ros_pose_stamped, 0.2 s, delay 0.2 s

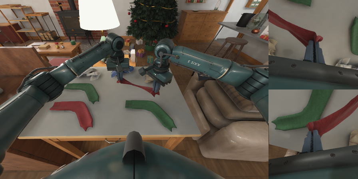R 469 -112 882, 0 -1 -100, 83 56 0, 3. L 566 81 880, 10 0 -99, -1 100 0, 3. Base. Head 0 45. Camera 111 0 1241, 71 0 -71, 0 -100 0
right_pose: {position: {x: 0.4694, y: -0.1115, z: 0.8817}, orientation: {x: 0.468, y: 0.884, z: -0.003, w: 0.003}}
right_gripper: {position: 0.0034}
left_pose: {position: {x: 0.5658, y: 0.0813, z: 0.8804}, orientation: {x: -0.004, y: 0.999, z: 0.001, w: 0.050}}
left_gripper: {position: 0.0033}
base: {forward: 0.0000, left: 0.0000, turn_left: 0.000}
head: {pan: -0.001, tilt: 0.786}

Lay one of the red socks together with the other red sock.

right_pose: {position: {x: 0.4354, y: -0.0594, z: 0.8844}, orientation: {x: 0.473, y: 0.881, z: -0.002, w: -0.002}}
right_gripper: {position: 0.0036}
left_pose: {position: {x: 0.5279, y: 0.1347, z: 0.8834}, orientation: {x: 0.004, y: 1.000, z: -0.001, w: 0.019}}
left_gripper: {position: 0.0035}
base: {forward: -0.0002, left: 0.0000, turn_left: 0.000}
